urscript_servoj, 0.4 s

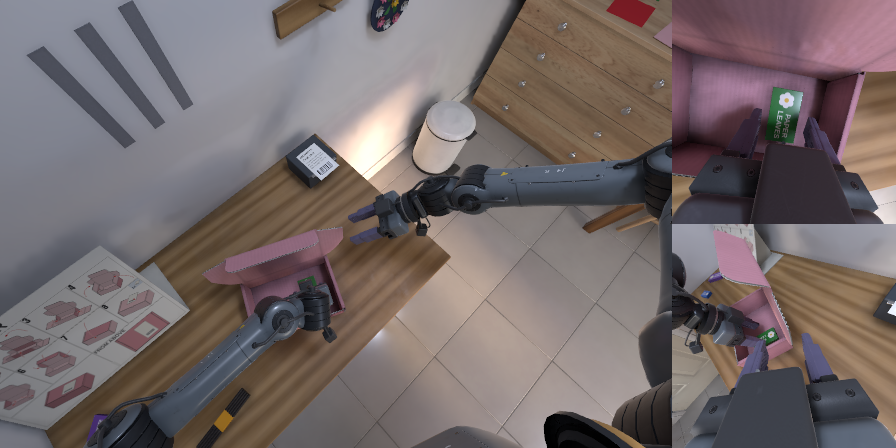R joints 67 58 -116 97 -5 22 61, 443 -168 201, 17 81 -56, 93 -32 -17, 50. L joints 27 17 -78 87 -31 -69 105, 368 -8 57, 34 -1 -94, -4 -100 0, 62. Torso joints 579. Base. Camera 212 -21 926, 34 -14 -93, -38 -93 0
servoj([1.1765, 1.0133, -2.0167, 1.6938, -0.0913, 0.3864, 1.0681]) # right
rq_move(120) # right
servoj([0.4726, 0.2931, -1.3542, 1.5213, -0.5378, -1.2016, 1.8285]) # left
rq_move(87) # left
set_torso([0.579])
set_base([0.000, 0.000, 0.0000])

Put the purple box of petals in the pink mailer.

servoj([0.2809, 0.4346, -1.0462, 1.7975, -0.7405, -1.3685, 1.9278]) # left
rq_move(19) # left
set_base([0.000, 0.000, 0.0001])
